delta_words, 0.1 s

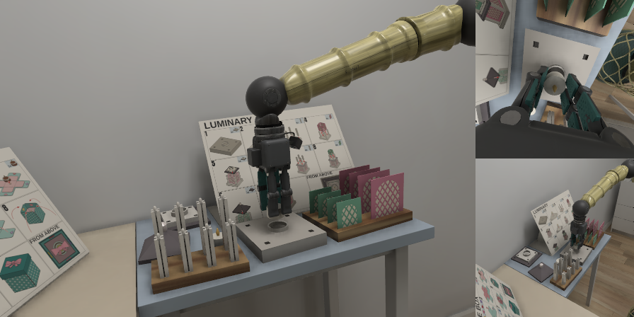R 57 250 688, -1 100 0, 30 0 -95, 35. Camera 335, -2 20 98, 99 10 0

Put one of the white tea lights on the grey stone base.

R right 1 down 6 tipaway 0 close 4
